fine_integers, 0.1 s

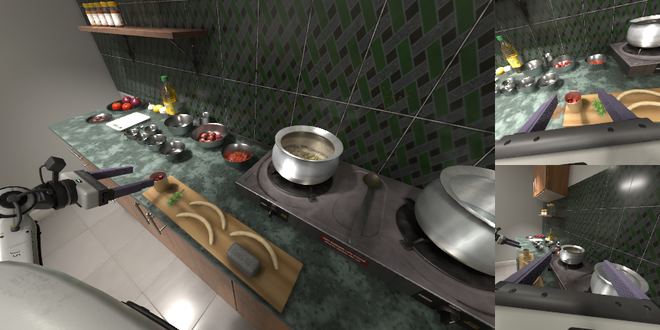R 306 -341 365, 74 67 -7, 67 -74 0, 128. L 394 527 145, 89 -12 -43, -14 -99 -3, 100. Base. Head 23 40. Camera 148 33 548, 70 30 -64, 39 -92 0
30650,-34085,36490,-18648,-7198,-17416,12800,39426,52684,14541,26096,-2127,16433,10000,0,0,0,4035,7006

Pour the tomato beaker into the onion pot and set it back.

30656,-34082,36488,-18646,-7193,-17414,12800,40743,53905,11310,26952,-693,15728,10000,-18,0,-1,4032,7005
